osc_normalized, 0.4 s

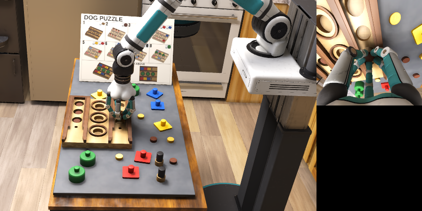R 613 118 77, 0 0 -100, -37 93 1, 21, tips 0 -18 146, 18 -6 147, 11 15 146, -11 15 146, -17 -6 146. Base. Camera 664 1519 1033, -11 -83 -54, -99 8 9

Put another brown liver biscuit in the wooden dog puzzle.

[-0.001, -0.010, -0.006, 0.000, 0.000, 0.000, 0.92, 0.000, 0.000, 0.000, -0.002, -0.006, -0.012, 0.000, 0.000, 0.000, 0.000, 0.000, 0.000, 0.000, 0.000, 0.000, 0.000, 0.000, 0.000]
